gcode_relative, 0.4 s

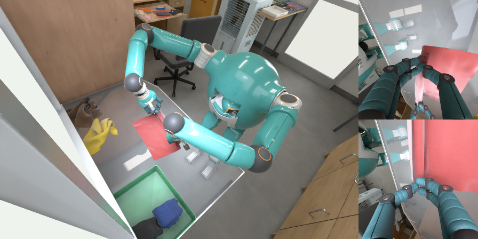R 429 -220 904, -44 9 -89, 88 -18 -45, 0, tips 0 -8 144, 12 3 146, -12 5 145. L 466 -18 905, -35 -11 -93, 91 -25 -32, 0, tips 0 7 146, 12 -5 147, -12 -3 146. Base. Camera 814 227 1574, -50 -38 -78, -71 69 12

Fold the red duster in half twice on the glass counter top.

T1 G91 G1 X32.7 Y-5.9 Z-11.9 A0.9 B5.7 C0.5 S0.0
T2 G91 G1 X34.3 Y-7.2 Z-11.8 A-1.8 B6.0 C-0.1 S0.0
